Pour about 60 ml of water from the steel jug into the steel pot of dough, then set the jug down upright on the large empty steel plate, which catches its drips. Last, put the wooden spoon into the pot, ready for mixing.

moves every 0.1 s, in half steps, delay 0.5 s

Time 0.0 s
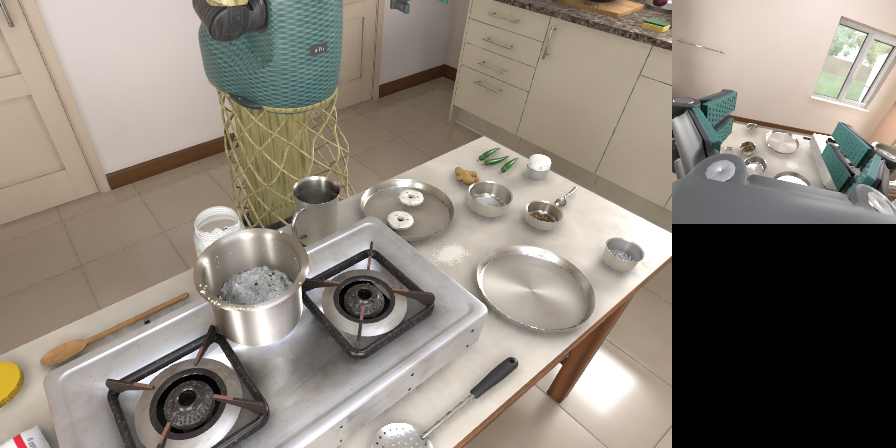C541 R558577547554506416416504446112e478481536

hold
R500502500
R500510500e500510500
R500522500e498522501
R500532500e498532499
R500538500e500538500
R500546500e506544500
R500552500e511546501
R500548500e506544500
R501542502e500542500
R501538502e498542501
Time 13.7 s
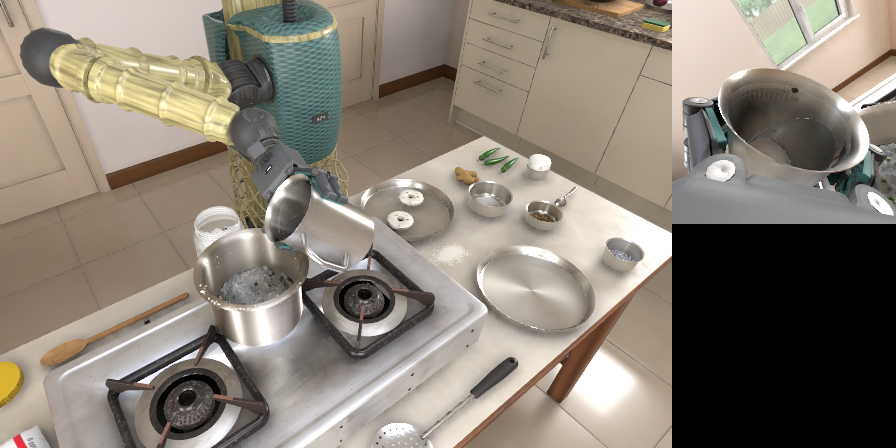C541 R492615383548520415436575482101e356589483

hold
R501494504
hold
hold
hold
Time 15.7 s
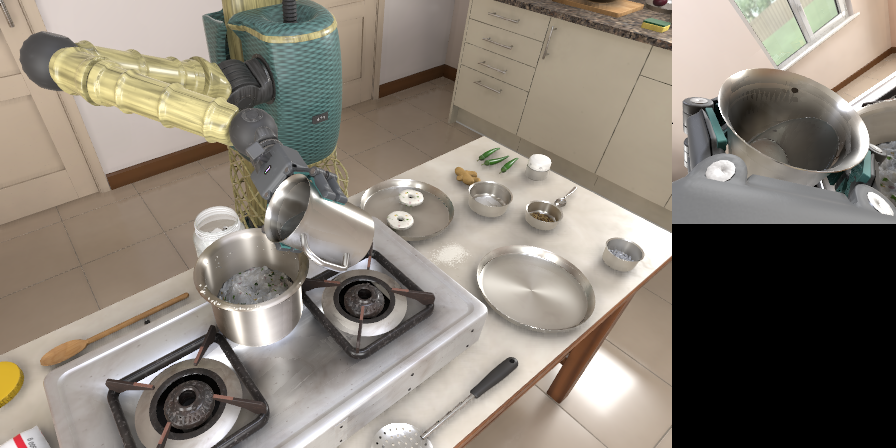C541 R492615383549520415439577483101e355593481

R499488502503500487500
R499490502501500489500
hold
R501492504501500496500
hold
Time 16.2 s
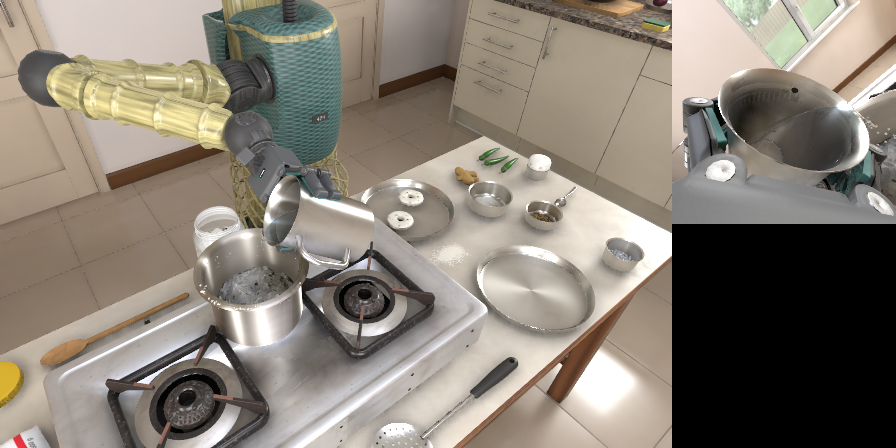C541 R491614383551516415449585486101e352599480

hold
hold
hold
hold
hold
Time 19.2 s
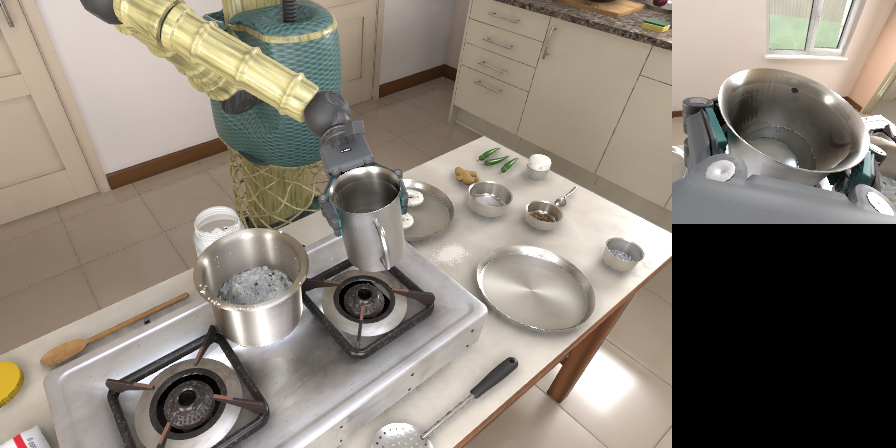C541 R516617390531530410405517473101e394559487

hold
R501496502
hold
hold
hold
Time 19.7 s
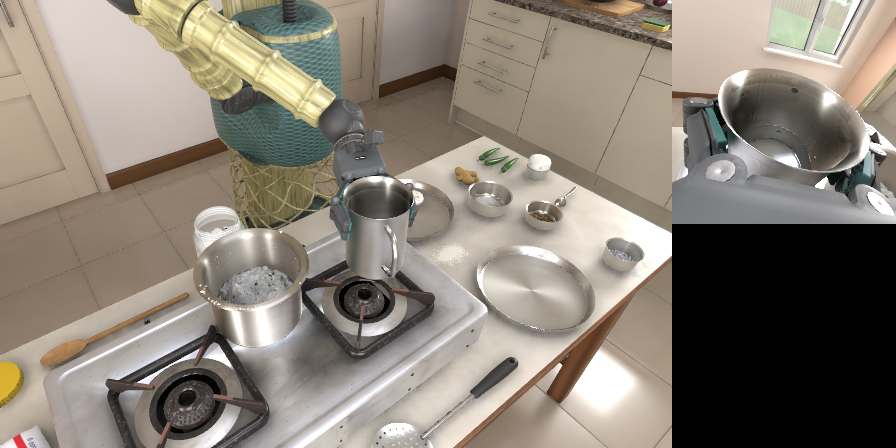C541 R519622391526531408404501473101e404555488

hold
hold
hold
hold
hold
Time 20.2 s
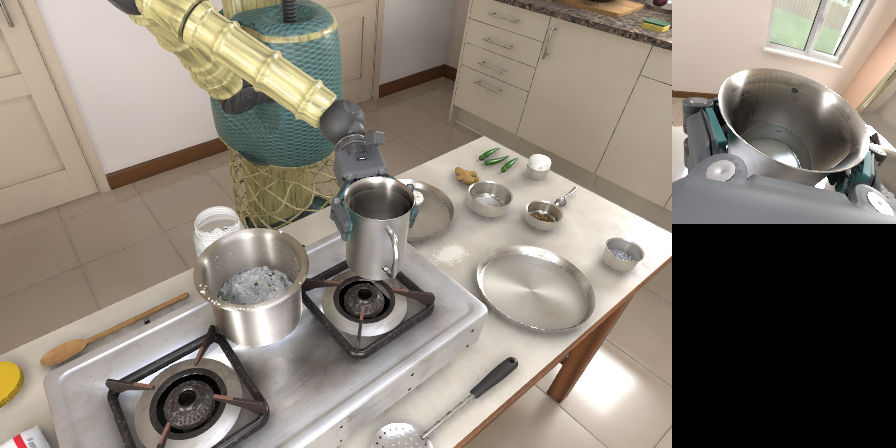C541 R519622391526530408404501473101e404555488

hold
hold
hold
hold
hold
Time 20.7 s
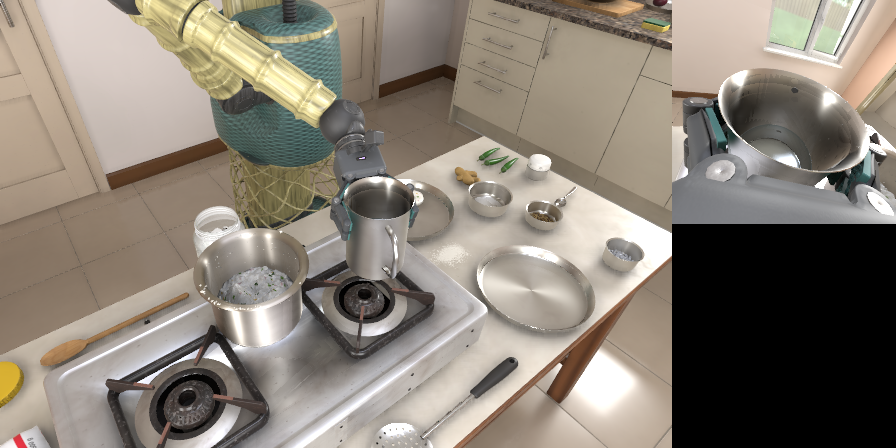C541 R519622391526530408404501473101e404555488

hold
hold
hold
hold
hold
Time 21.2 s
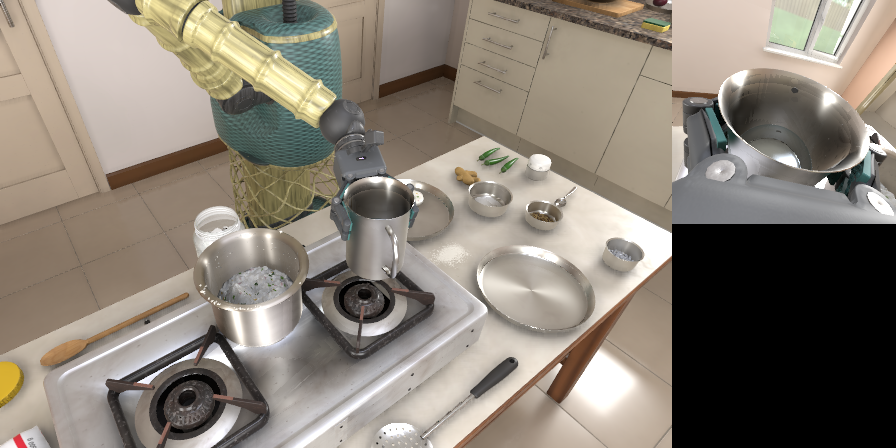C541 R519622391526530408404501473101e404555488

hold
hold
hold
hold
hold
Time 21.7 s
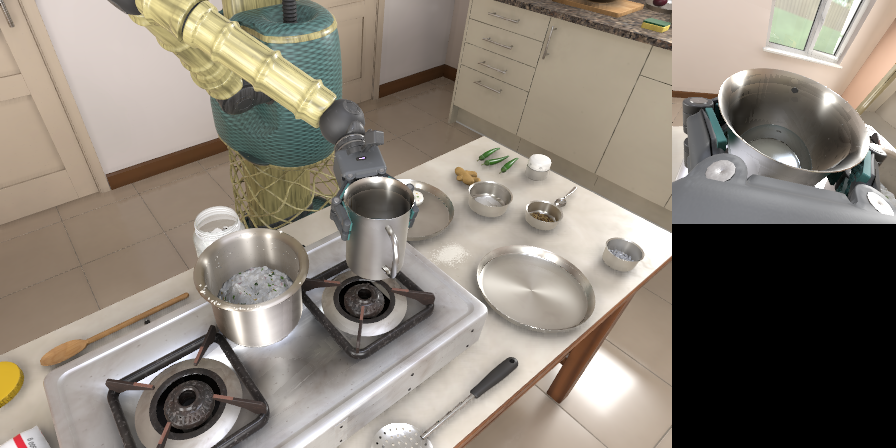C541 R519622391526530408404501473101e404555488

hold
hold
hold
hold
hold
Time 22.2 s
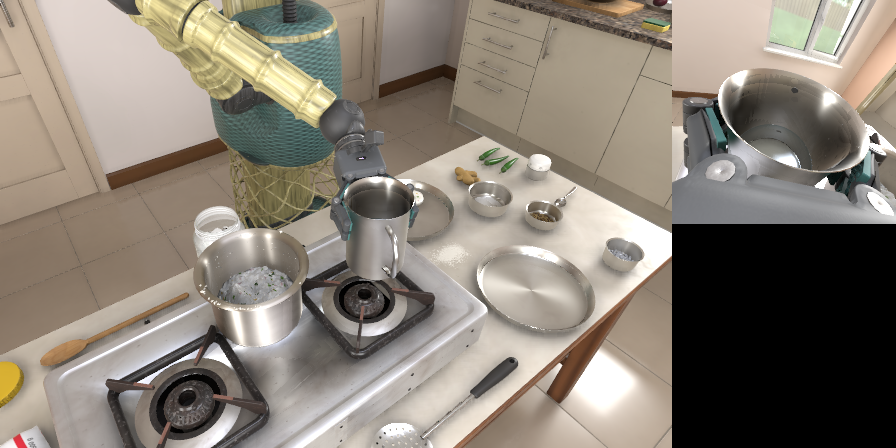C541 R519622391526530408404501473101e404555488

hold
hold
hold
hold
hold
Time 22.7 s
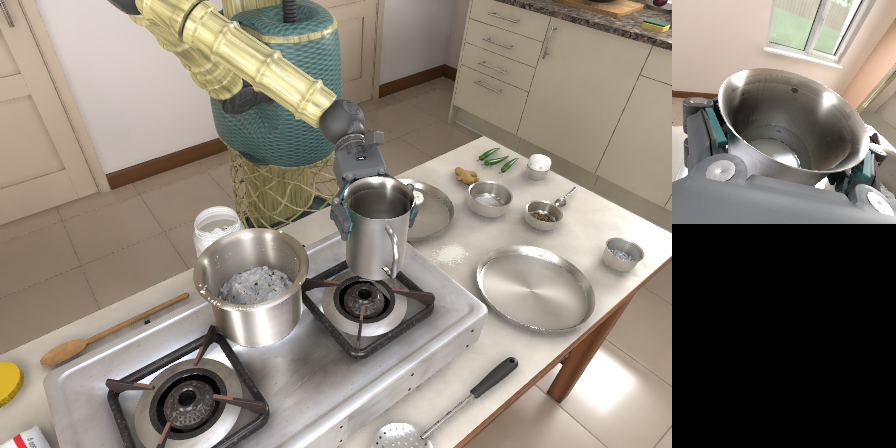C541 R519622391526530408404501473101e404555488

hold
hold
hold
hold
hold
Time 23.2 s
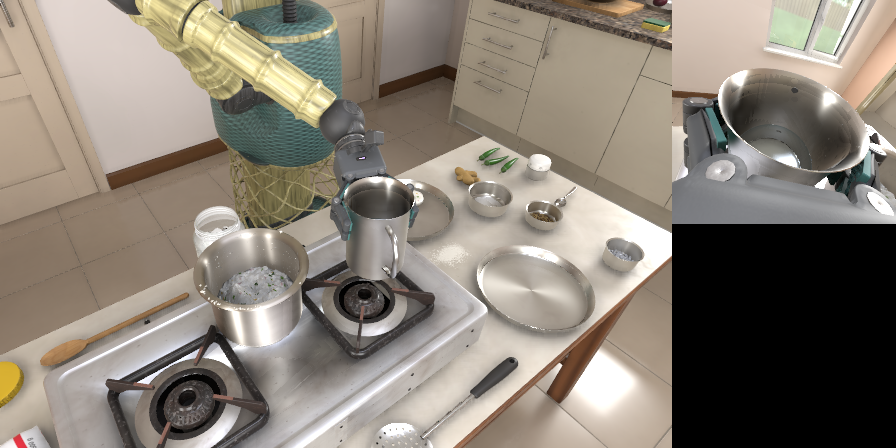C541 R519622391526530408404501473101e404555488

hold
hold
hold
hold
hold
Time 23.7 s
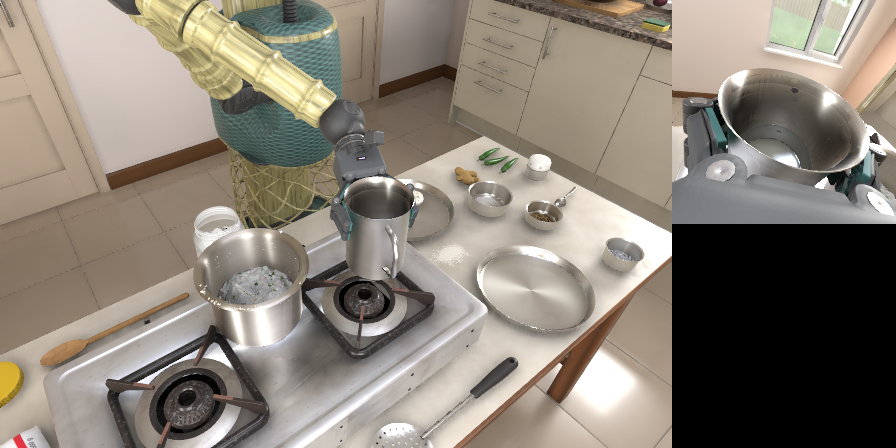C541 R519622391526530408404501473101e404555488

hold
hold
hold
hold
hold
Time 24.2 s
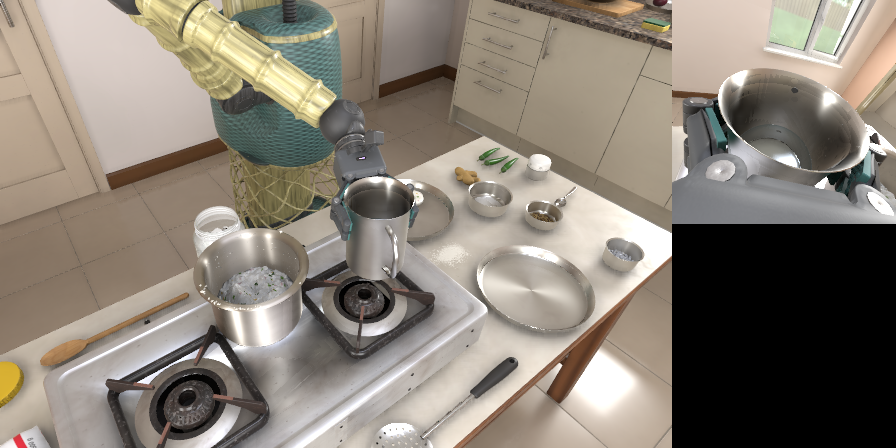C541 R519622391526530408404501473101e404555488

hold
hold
hold
hold
hold
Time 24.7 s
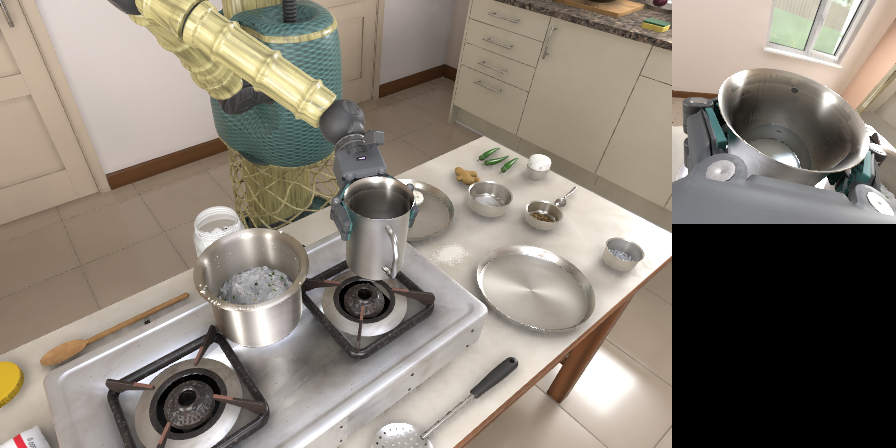C541 R519622391526530408404501473101e404555488

hold
hold
hold
hold
hold
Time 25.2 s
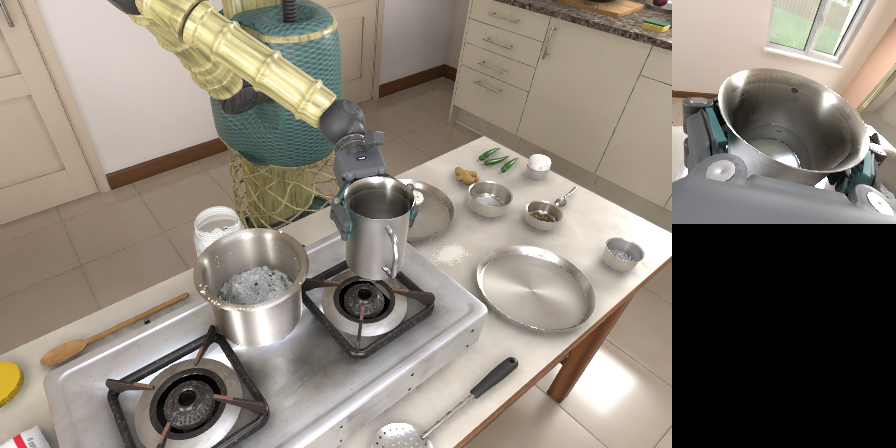C541 R519622391526530408404501473101e404555488

hold
hold
hold
hold
hold
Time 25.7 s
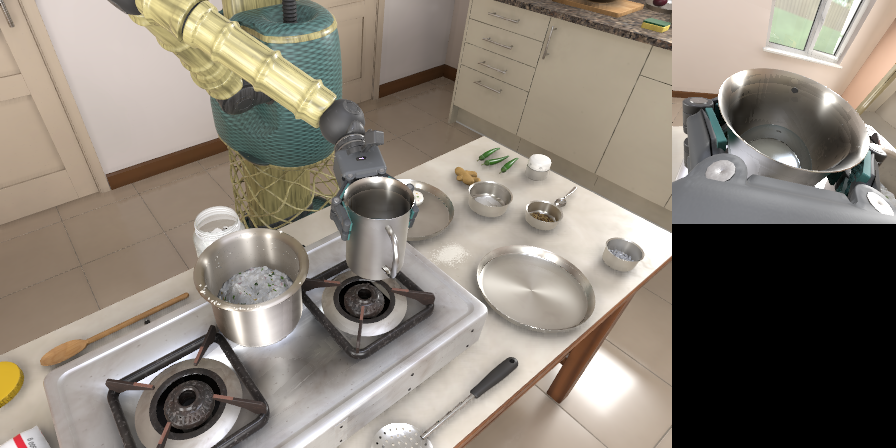C541 R519622391526530408404501473101e404555488

hold
hold
hold
hold
hold
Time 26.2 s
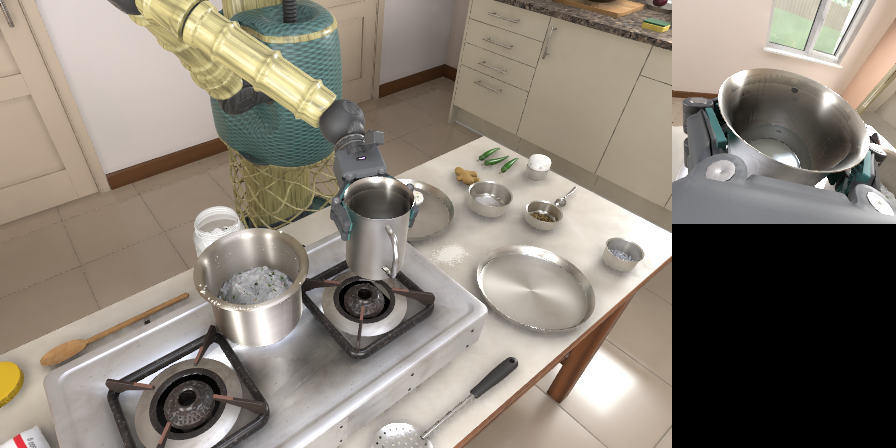C541 R519622391526530408404501473101e404555488

hold
hold
hold
hold
hold
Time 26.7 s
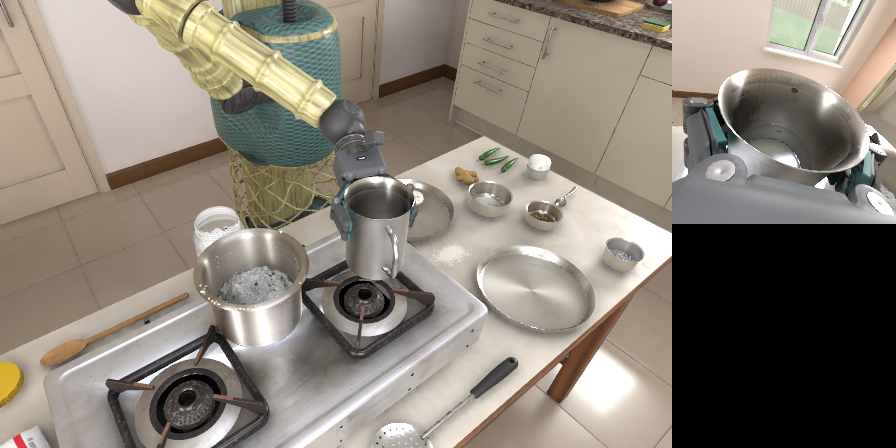C541 R519622391526530408404501473101e404555488

hold
hold
hold
hold
hold
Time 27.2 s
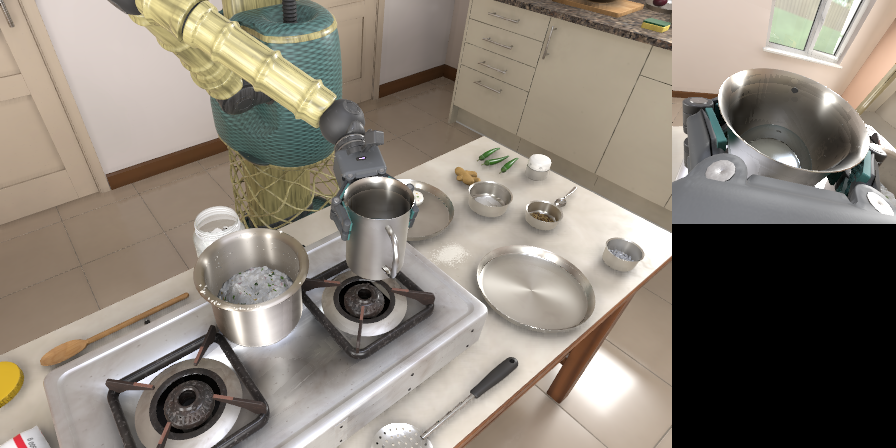C541 R519622391526530408404501473101e404555488

hold
hold
hold
hold
hold
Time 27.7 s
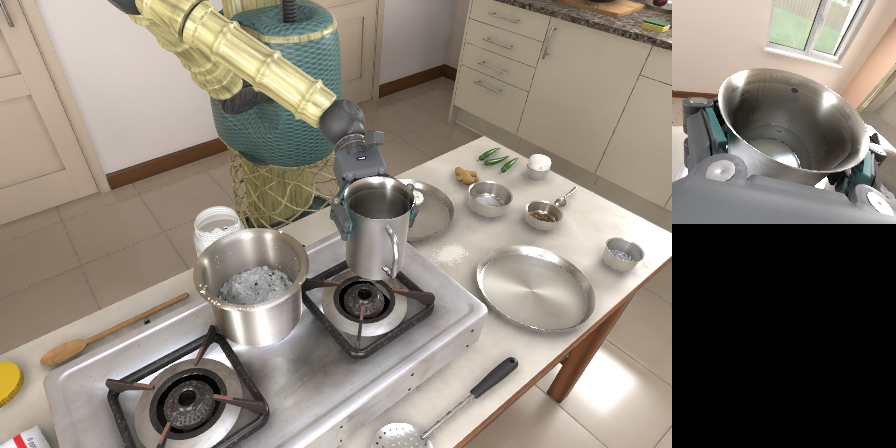C541 R519622391526530408404501473101e404555488

hold
hold
hold
hold
hold
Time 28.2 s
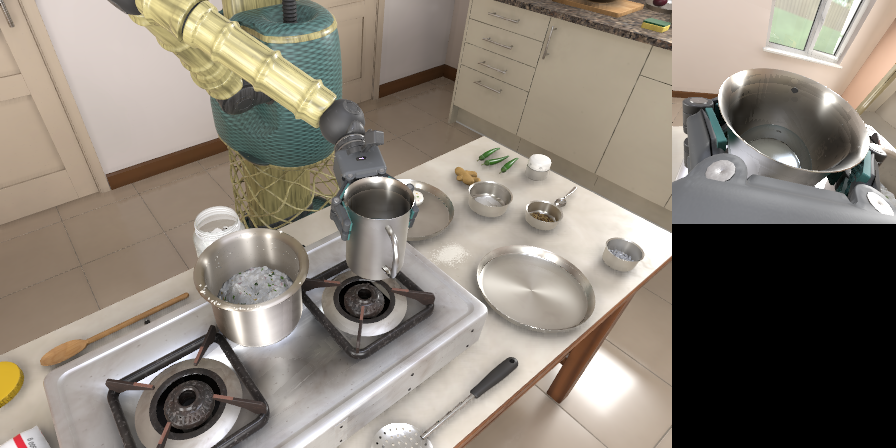C541 R519622391526530408404501473101e404555488

hold
hold
hold
hold
hold
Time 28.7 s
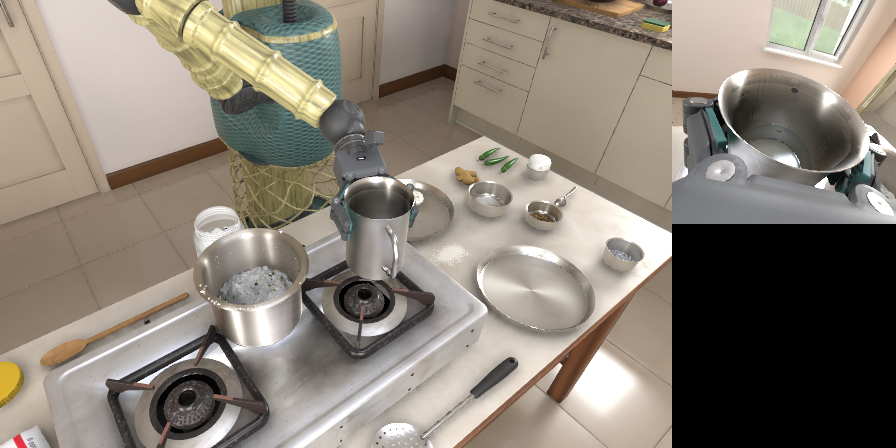C541 R519622391526530408404501473101e404555488

hold
hold
hold
hold
hold
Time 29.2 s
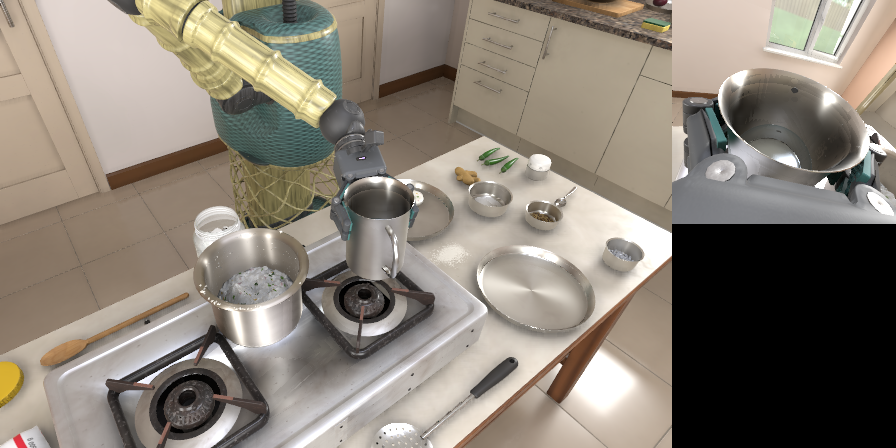C541 R519622391526530408404501473101e404555488

hold
hold
hold
hold
hold
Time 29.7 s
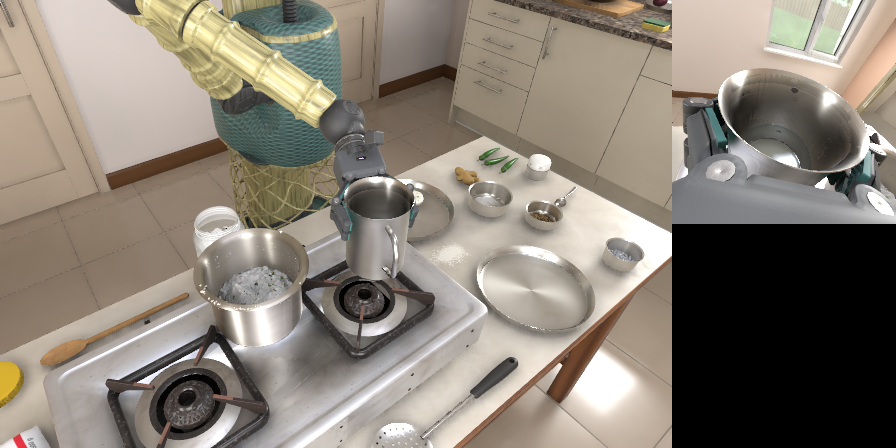C541 R519622391526530408404501473101e404555488

hold
hold
hold
hold
hold
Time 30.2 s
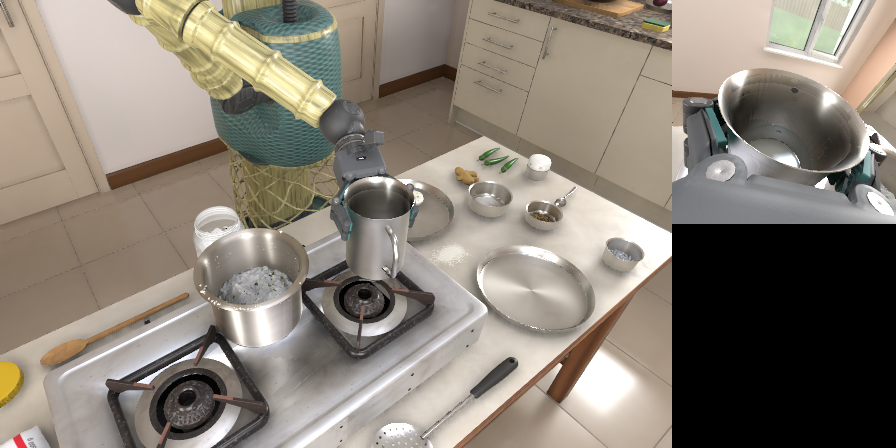C541 R519622391526530408404501473101e404555488

hold
hold
hold
hold
hold
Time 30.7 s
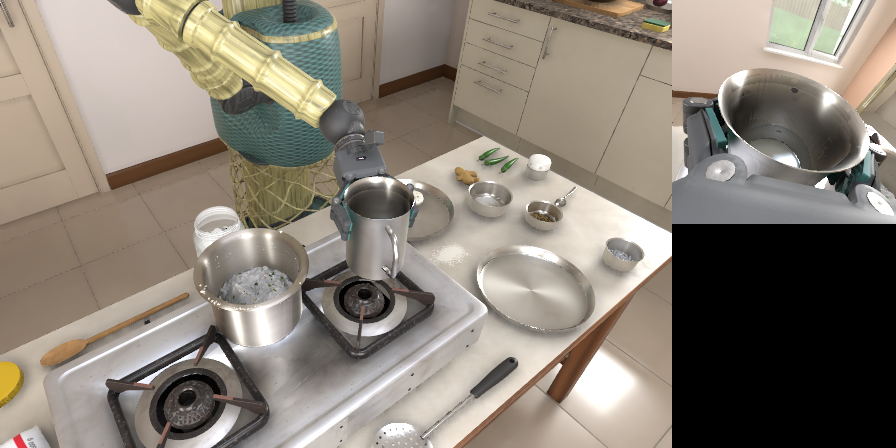C541 R519622391526530408404501473101e404555488

hold
hold
hold
hold
hold
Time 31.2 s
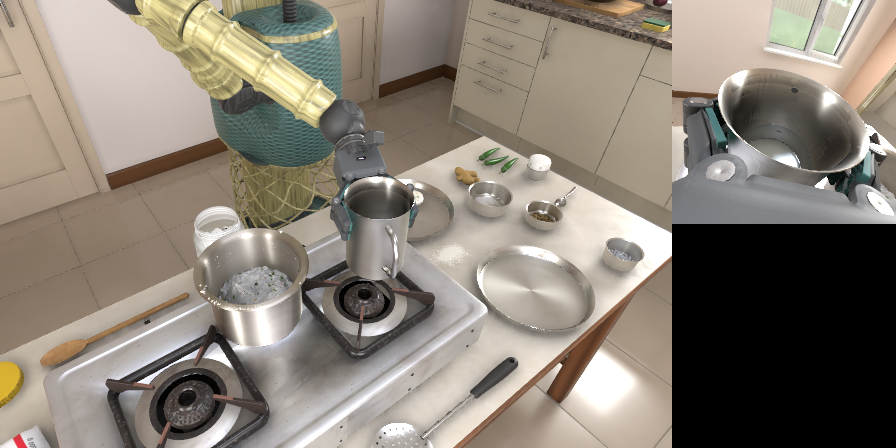C541 R519622391526530408404501473101e404555488

hold
hold
hold
hold
hold
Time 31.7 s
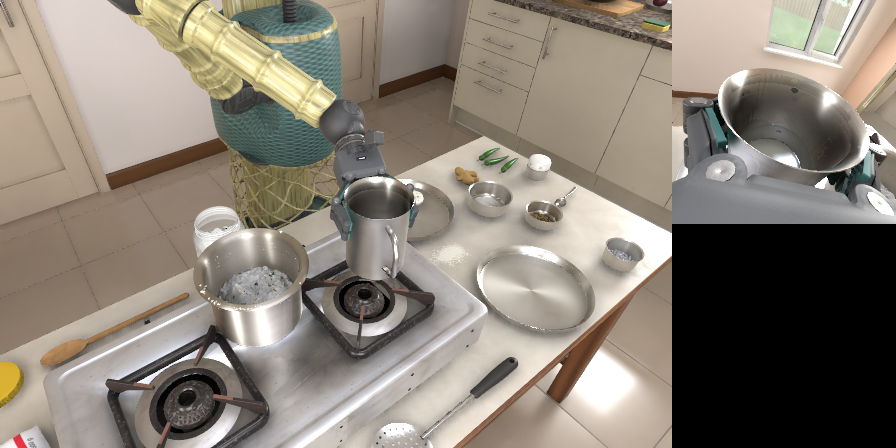C541 R519622391526530408404501473101e404555488

hold
hold
hold
hold
hold
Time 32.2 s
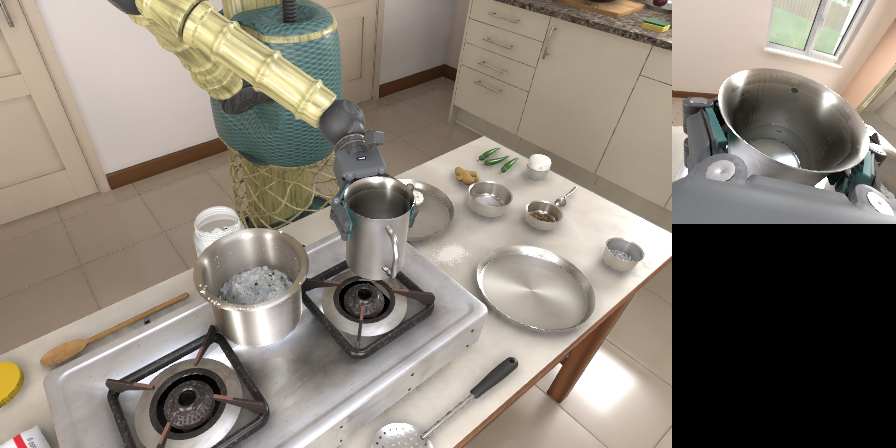C541 R519622391526530408404501473101e404555488

hold
R499494502
R497490503501500498500
R494486502502500491500
R492482500503500487500
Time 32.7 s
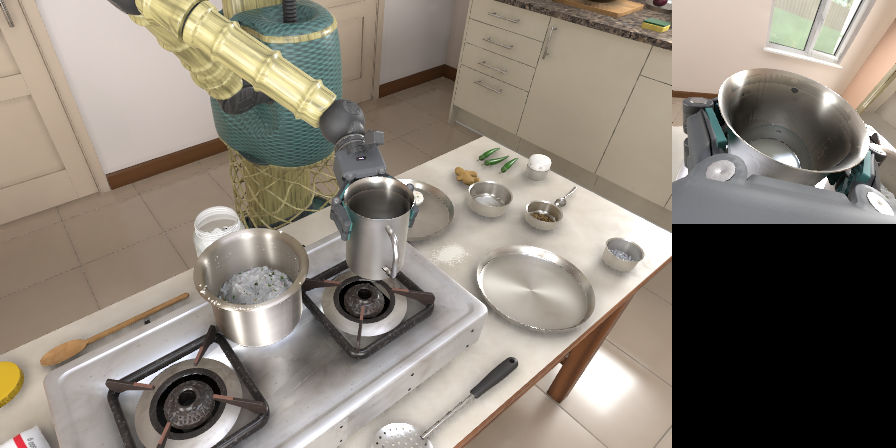C541 R519622391526530408404501473101e404555488

R487480499504500484500
R485474498505500480500
R483470498506500476500
R478470495505500474500e450522497
R469476494507500473500
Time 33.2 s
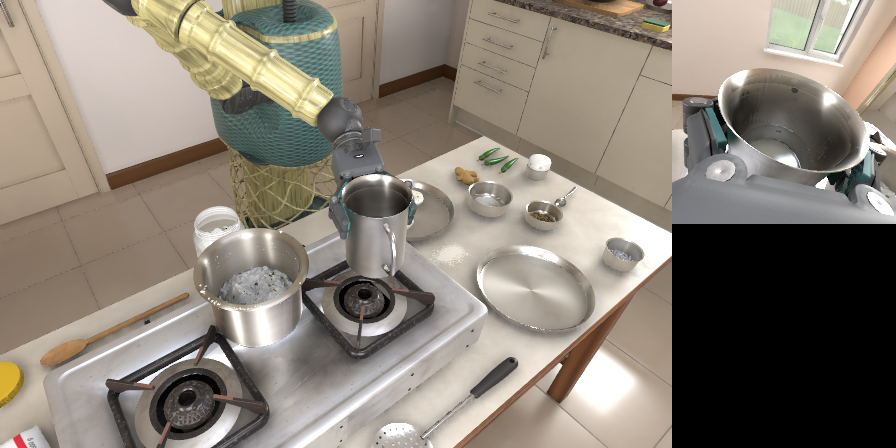C541 R518621391528530409404506473101e402555488

R463484493507500473500
R458488490507500471500
R456490489507500471500
R458494490507500471500
R461496492507500471500
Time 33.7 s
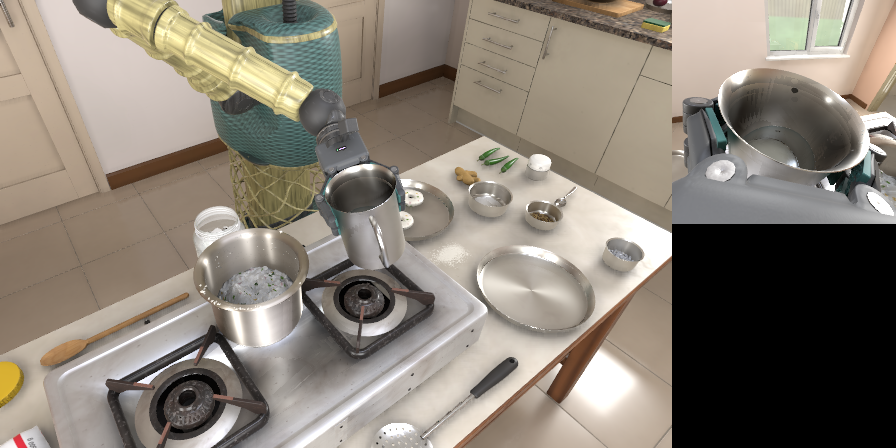C541 R512614389535529411408530474101e387562486

R465500493507500471500
R467502492507500473500
R469502494508500475500
R472500495506500476500
R476500496506500476500
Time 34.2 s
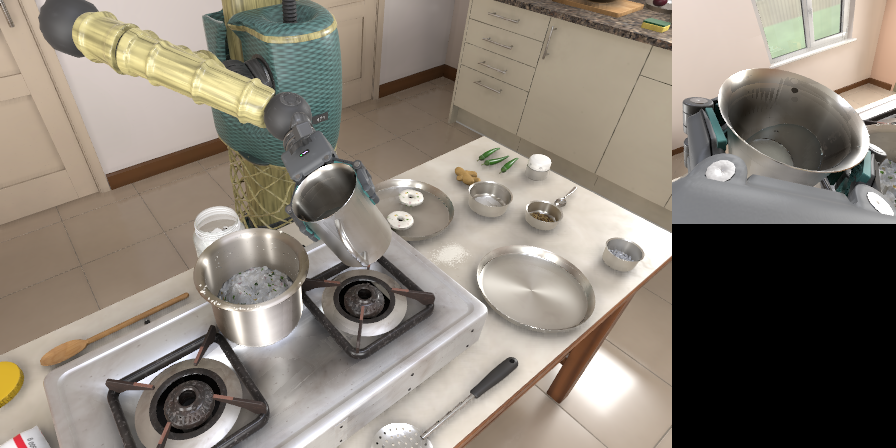C541 R501613386542525413420555477101e368577483

R483500498506500478500
R492498500506500482500
R496498501504500484500
R497492503504500482500
R497488503504500482500
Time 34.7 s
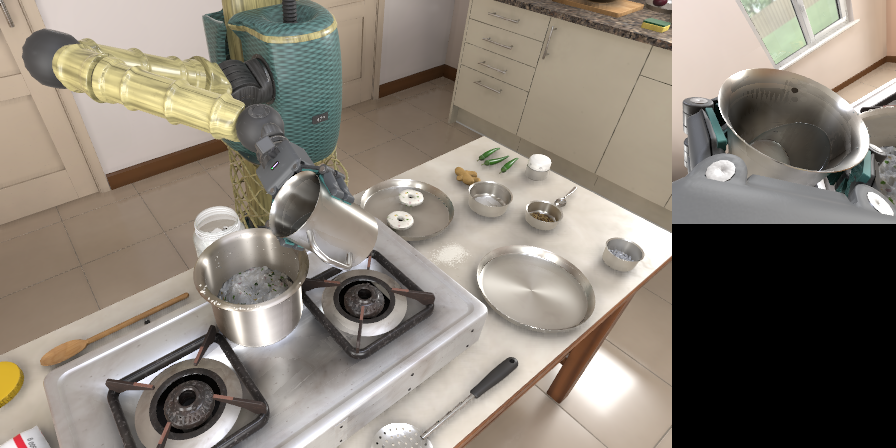C541 R493615383548520415435574481101e356592481

R499486502504500484500
R501486502505500486500
R499488502503500489500
R499490502501500489500
hold
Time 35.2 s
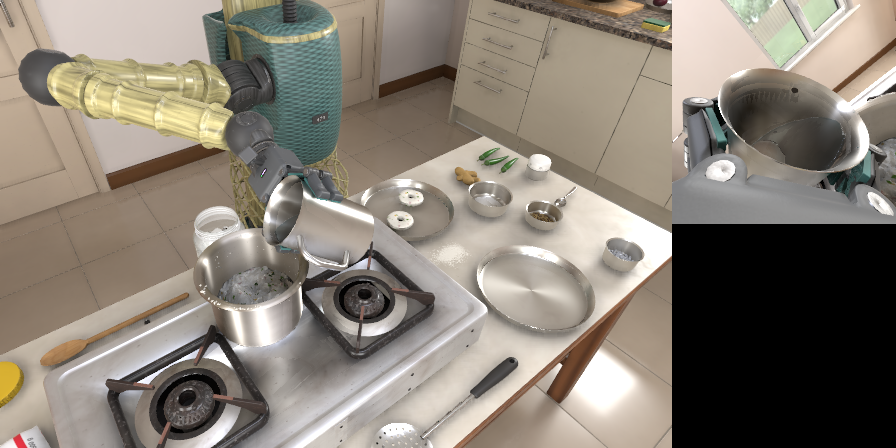C541 R491614383551516415448584485101e352600480

hold
R501496504500500500500
R501500504499500504500
R503504503497500511500
R505506503494500518500
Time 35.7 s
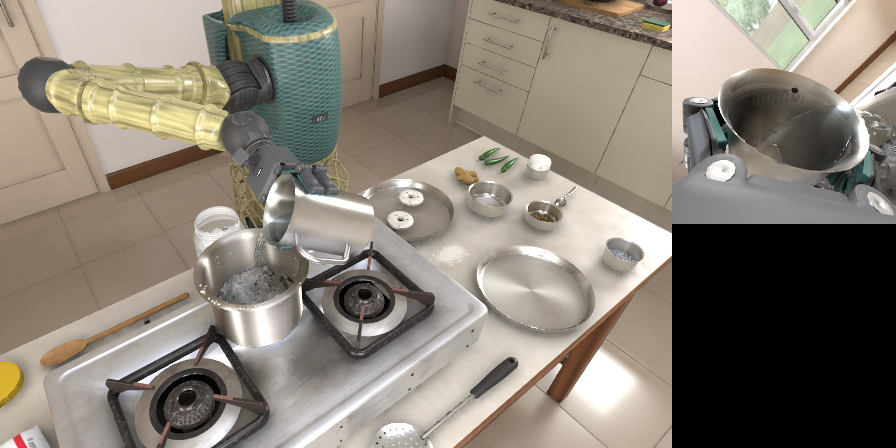C541 R490613382552514416455588487101e351603480

R507502504494500522500e517458508
R510498506494500524500
R521492509493500527500
R530488511491502529500
R537486513492502531500
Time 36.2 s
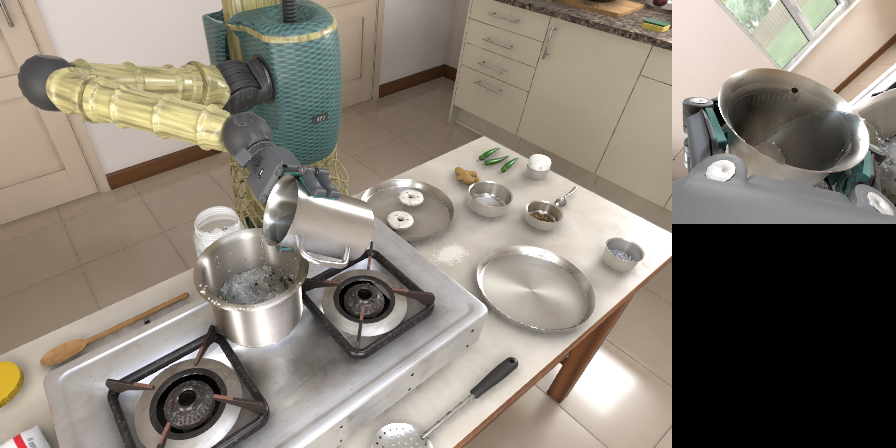C541 R491614383551516415447583485101e352600480

R541486516492500531500
R543488515491498529500
R543494515493500529500
R545498515493500529500
R550500518491500529500
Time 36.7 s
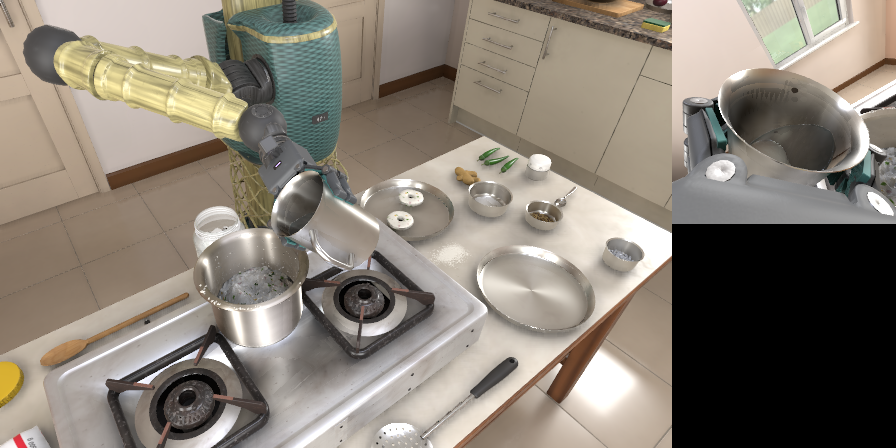C541 R496614384545522414428566480101e359587482

R548506516491500529500
R541510514492500531500
R532518512492500531500
R528524511491500529500
R521524509494500524500
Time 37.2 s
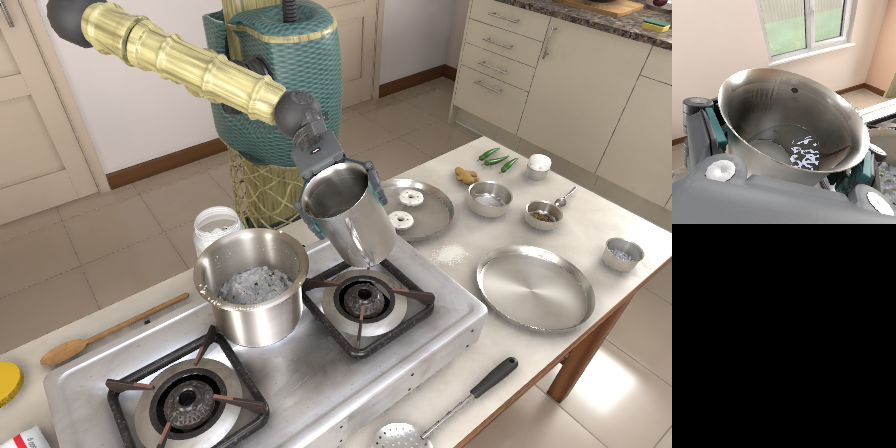C541 R509614388537528411411538475101e381566485

R516516506495500520500e548476510
R510506506495500514500
R505502505498500509500
R501502504
hold
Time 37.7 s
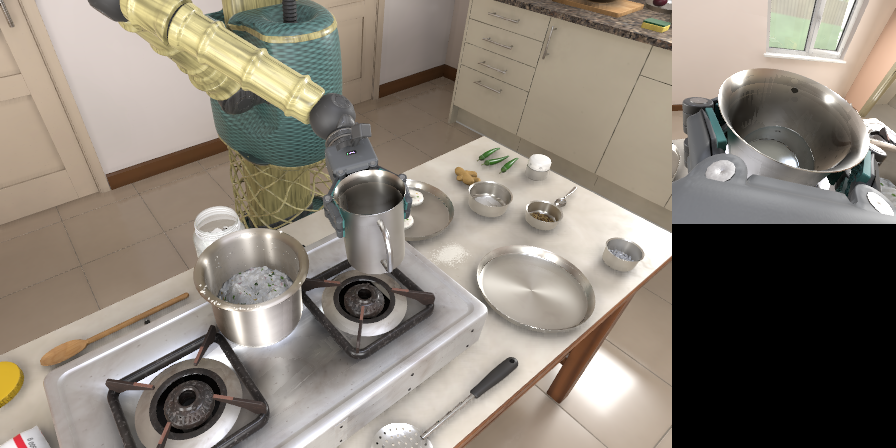C541 R518620390528530409404509473101e400557487

R501496502
R501494502499500502500
hold
hold
hold
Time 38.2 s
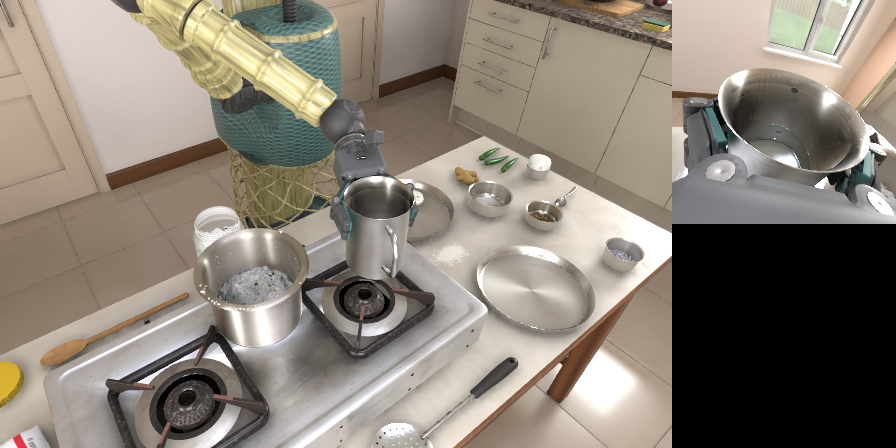C541 R519622391526530408404501473101e405554488

R501496504
hold
hold
hold
hold
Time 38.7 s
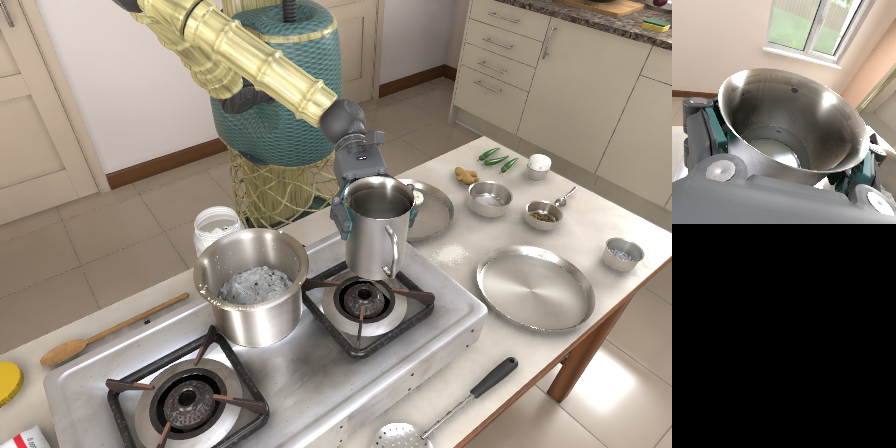C541 R519622391526530408404500473101e405554488

hold
hold
hold
hold
hold
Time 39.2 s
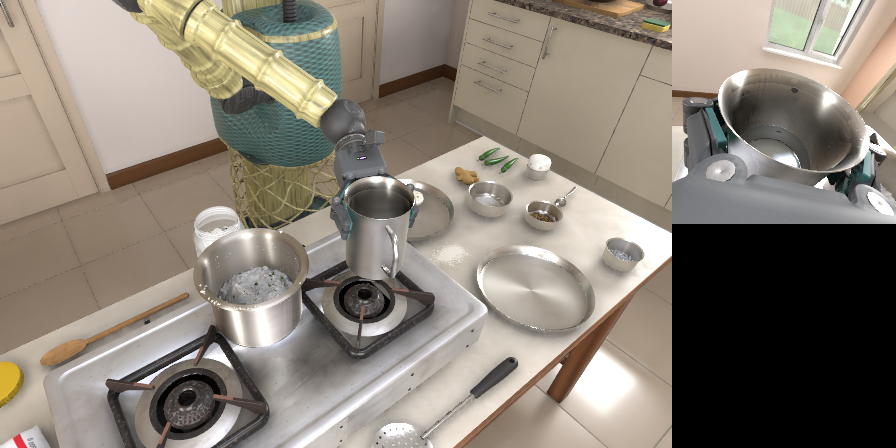C541 R519622391526530408404500473101e405554488

hold
hold
hold
hold
hold
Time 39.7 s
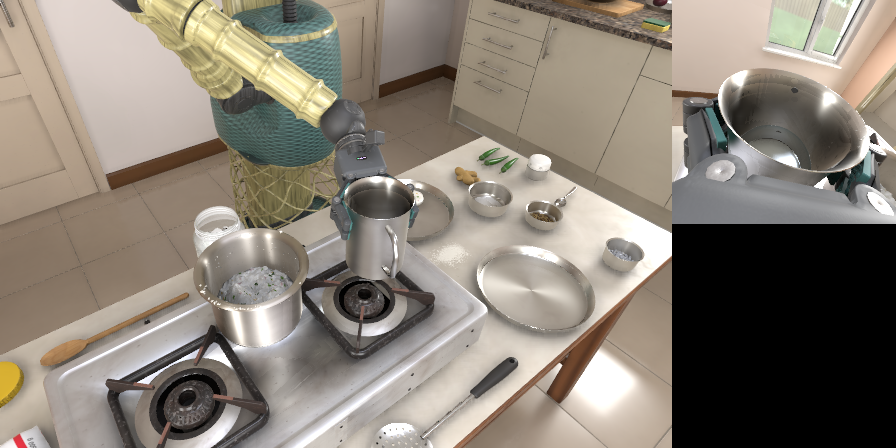C541 R519622391526530408404500473101e405554488

hold
hold
hold
hold
hold
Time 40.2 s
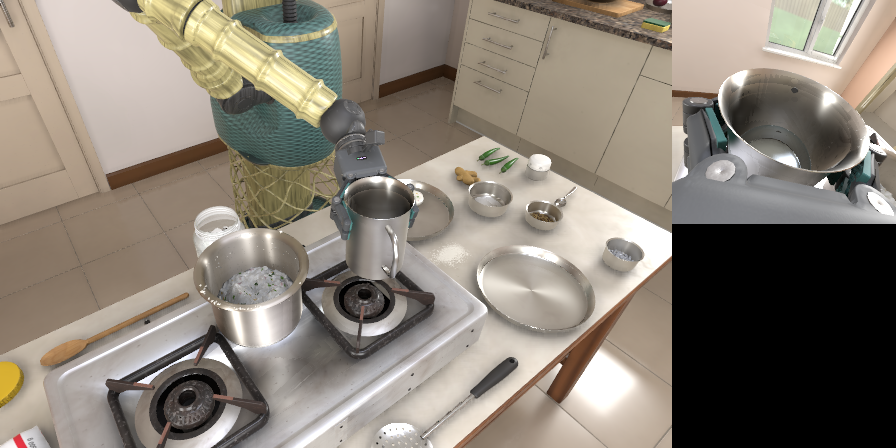C541 R519622391526530408404500473101e405554488

hold
hold
hold
hold
hold
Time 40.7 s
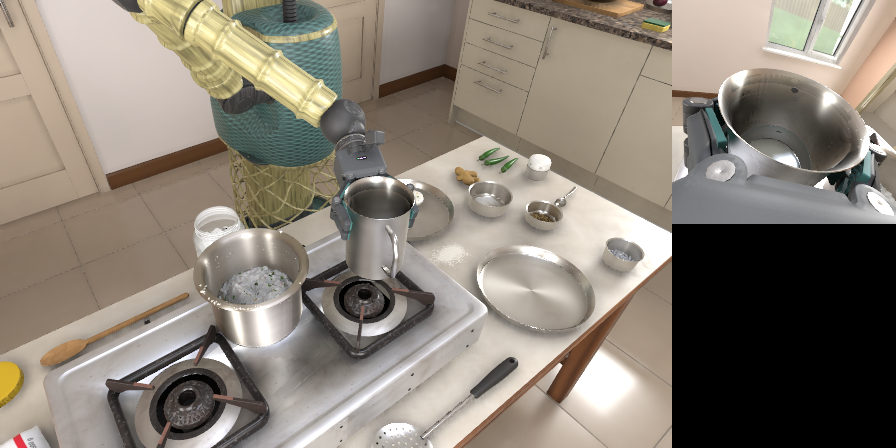C541 R519622391526530408404500473101e405554488

hold
hold
hold
hold
hold
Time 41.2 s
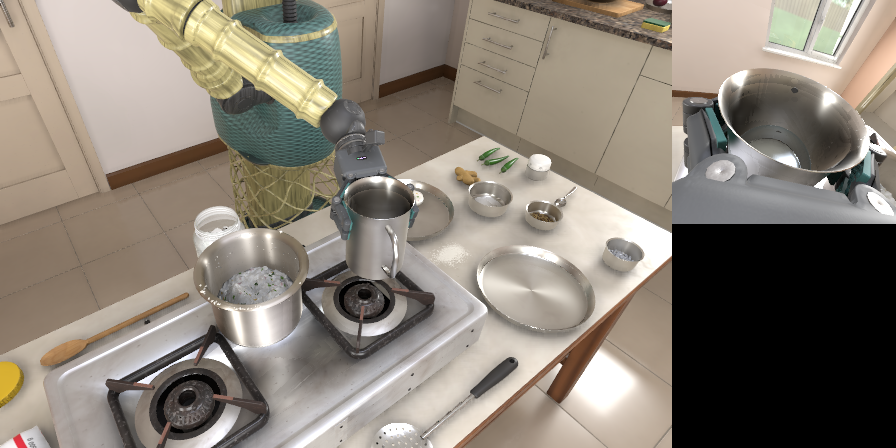C541 R519622391526530408404500473101e405554488

hold
hold
hold
hold
hold
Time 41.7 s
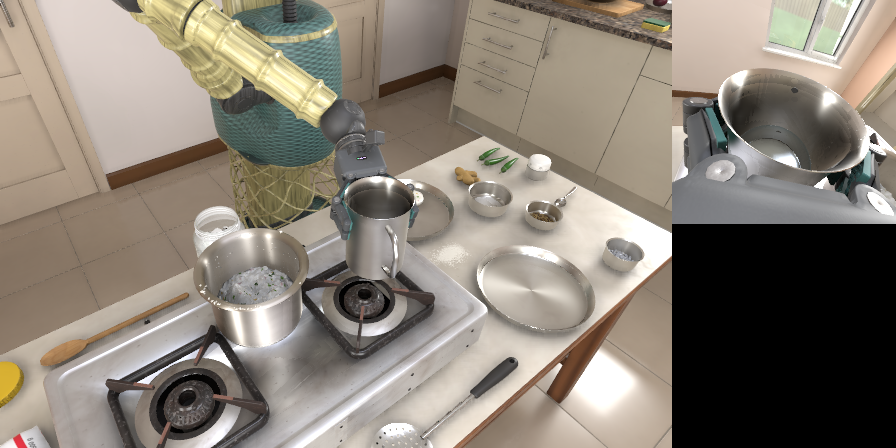C541 R519622391526530408404500473101e405554488

hold
hold
hold
hold
hold
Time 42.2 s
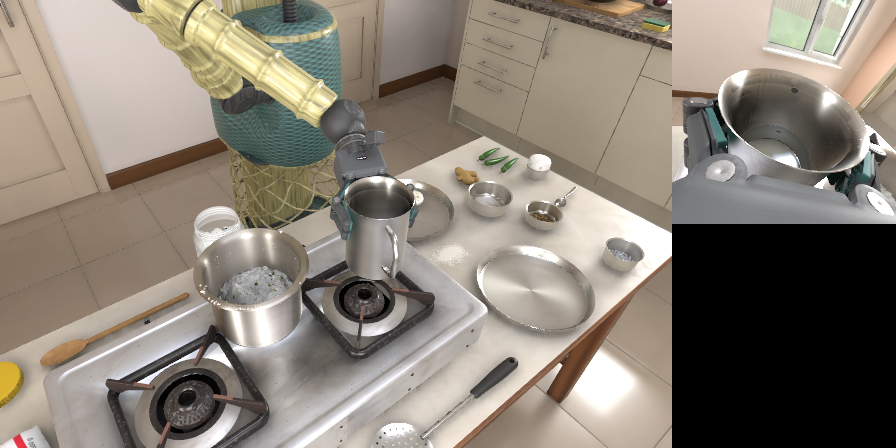C541 R519622391526530408404500473101e405554488

hold
hold
hold
hold
hold
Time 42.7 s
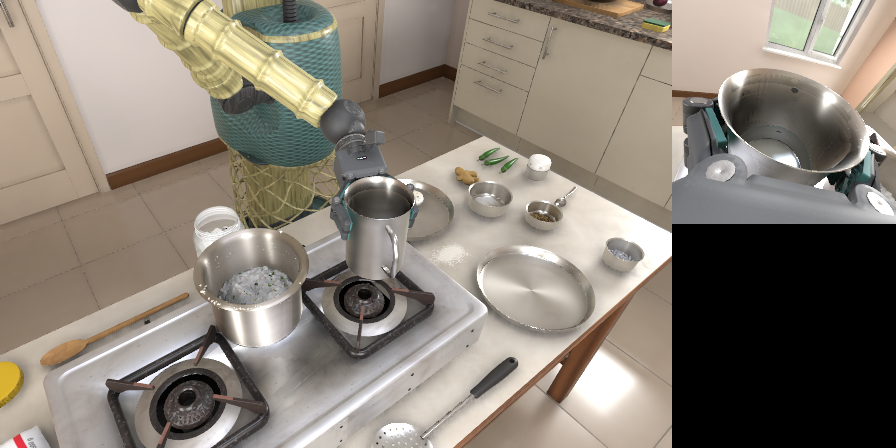C541 R519622391526530408404500473101e405554488

hold
hold
hold
hold
hold
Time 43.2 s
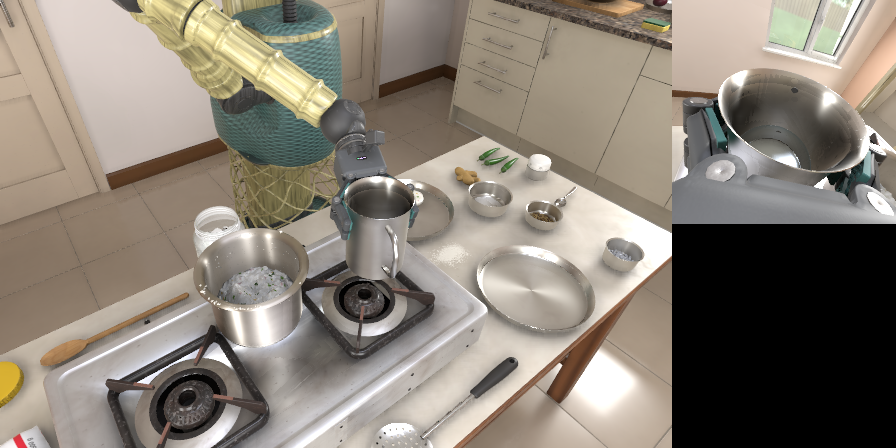C541 R519622391526530408404500473101e405554488

hold
hold
hold
hold
R512496505500498500500
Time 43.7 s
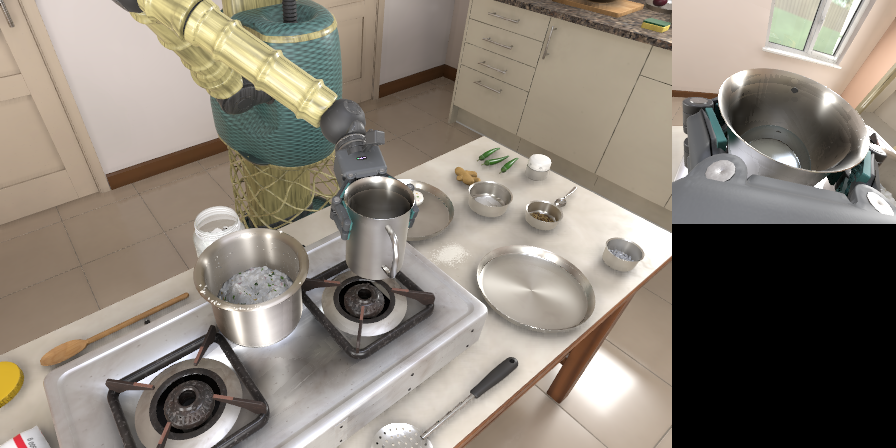C541 R519622391526530408404500473101e405554488

R527498509
R547502514500496500500
R567506518500494500500
R582506522500494500500
R593508525500494500500e579500494
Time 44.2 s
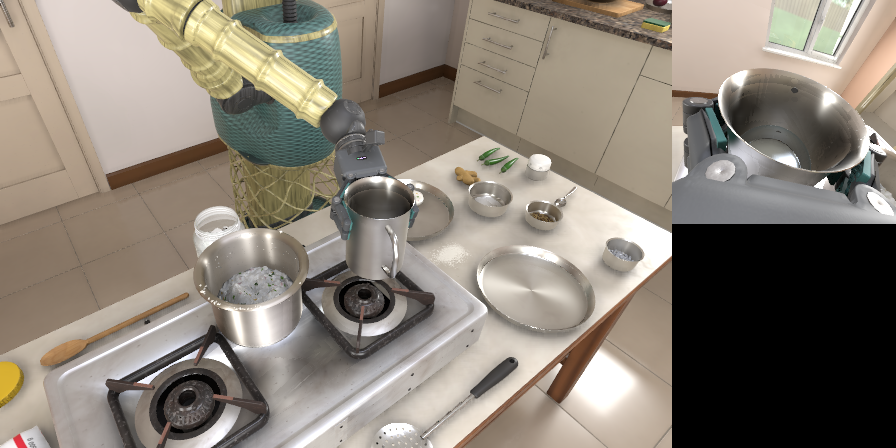C541 R520622391526530408404500473101e405554488

R602506527498492501500e582500497
R602508527498490501500e581504495
R600508527500490500500e579508496
R600508527500492500500e578510498
R600508527500492500500e579512500
